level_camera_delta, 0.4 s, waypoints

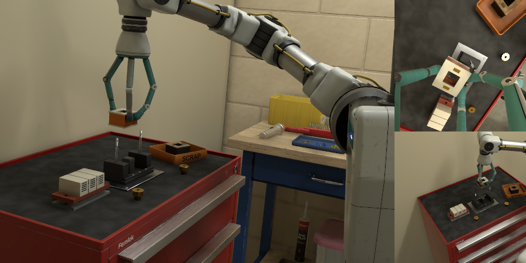R -146 246 1183, -1 100 1, 88 1 -48, 37, tips 0 -45 199, 11 10 197, -11 10 197. Base. Camera 392, 2 22 97, 100 -7 0

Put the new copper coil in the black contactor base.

R522550464500493499485t500512498i498491498m503492498 B500500500
